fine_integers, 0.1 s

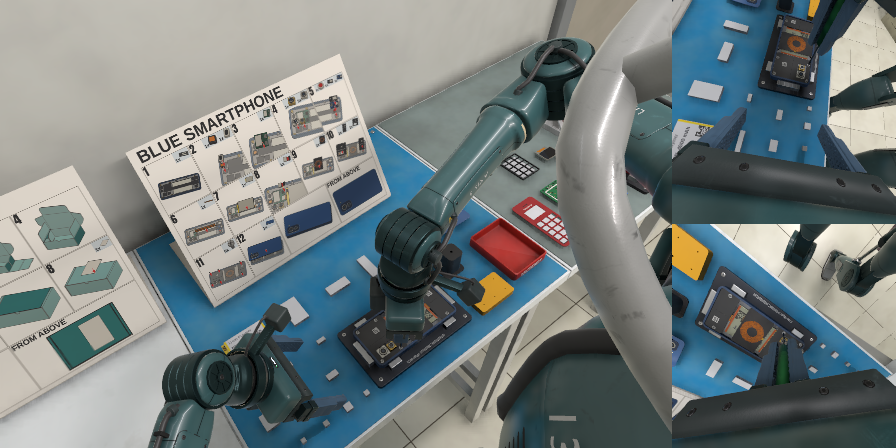R 337 -118 882, 0 0 -100, -58 81 0, 12. L 401 8 866, -16 -62 -76, -97 25 0, 100. Base. Camera 151 191 1525, 46 -48 -75, -77 -64 -7
33735,-11798,88208,-9614,29889,0,1223,40118,763,86645,15517,-19977,5660,10000,0,0,0

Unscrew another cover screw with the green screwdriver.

33735,-11800,88008,-17253,26233,8,0,40151,758,86622,15518,-19973,5656,10000,8,-1,0
